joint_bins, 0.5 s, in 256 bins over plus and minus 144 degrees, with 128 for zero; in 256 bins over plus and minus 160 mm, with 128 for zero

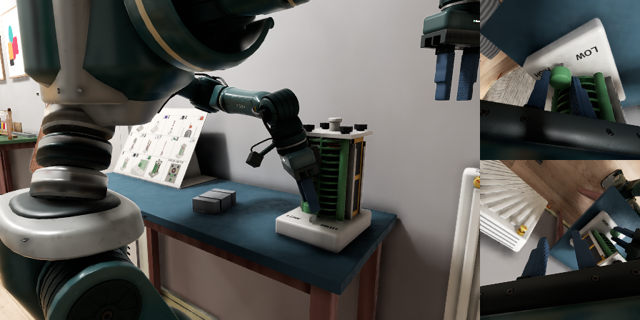R joints 106 71 -92 100 -83 102 -32, 430 -386 303, 0 0 -100, -88 48 0, 35. L joints 70 -9 -99 92 -128 77 -113, 337 -180 84, 26 -22 -94, 63 77 0, 30. Torso joints 391. Base. Camera -184 -521 285, 67 72 -18, 73 -68 0

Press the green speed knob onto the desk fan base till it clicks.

128 128 128 128 128 128 128 82 127 128 127 127 127 127 128 1 128 128 128 128
